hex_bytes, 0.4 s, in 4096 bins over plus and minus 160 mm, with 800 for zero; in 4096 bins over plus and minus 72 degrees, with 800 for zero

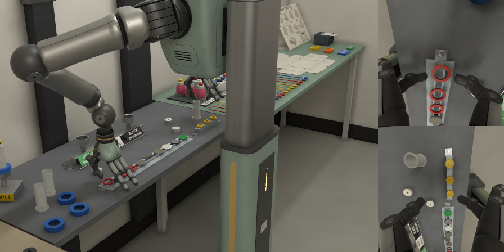R 38 664 1980, 0 100 0, 84 0 -54, 65, tips 0 -42 141, 23 100 132, 0 41 142, -23 100 132. L -278 787 1461, 0 100 -1, -84 0 54, 49, tips 0 34 130, 23 -99 132, 0 -32 131, -23 -99 132. Base. Camera 806, 0 38 93, 100 1 0

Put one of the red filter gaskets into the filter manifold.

80080080080080080079A8008008008008097F08008008008008097F08007FE848800800800B848007B27F98008148158008637E9800814815800800800
